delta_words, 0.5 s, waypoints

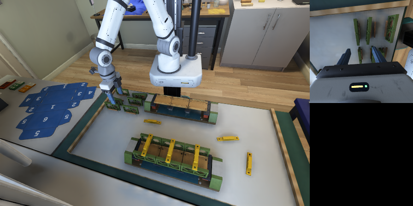R -246 493 543, 1 100 0, 30 0 95, 67. Camera 599, -7 72 70, 100 10 0

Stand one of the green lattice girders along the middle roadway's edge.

R left 46 down 17 away 1 tipaway 0
